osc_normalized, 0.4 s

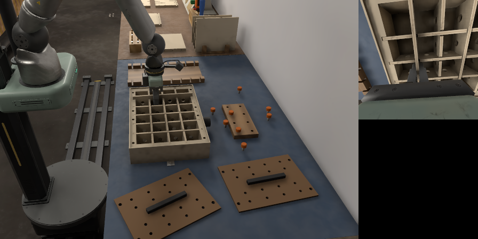R 457 -124 808, 0 0 -100, -2 -100 0, 5. Base. Camera 397 -1096 1458, 12 79 -60, 99 -14 1

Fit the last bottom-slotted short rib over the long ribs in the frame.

[0.004, -0.011, -0.027, 0.000, 0.000, 0.000, 1.00, 0.000, 0.000, 0.000]
